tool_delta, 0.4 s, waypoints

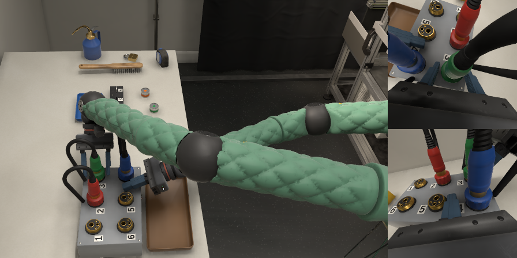R -125 1090 821, -91 33 -25, -27 0 96, 0. L -223 1078 862, 9 75 -65, -99 0 -14, 59. Camera 1183, 5 71 70, 100 -8 0

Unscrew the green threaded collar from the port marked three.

R496500501499499500500 L500500500485500517500
